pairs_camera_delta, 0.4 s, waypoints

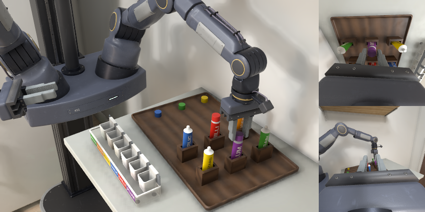R -263 -38 907, 97 -22 3, 15 54 -83, 26. L 223 79 1049, 1 83 56, -93 21 -29, 32. Base. Camera 782, -2 -83 -55

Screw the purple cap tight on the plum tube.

R: position x=+0 y=+0 z=+0 | L: position x=+1 y=+1 z=+2 rotation rx=-0.2 ry=-17.9 rz=-11.7 | base forward=+0 left=+0 turn_left=+0.0
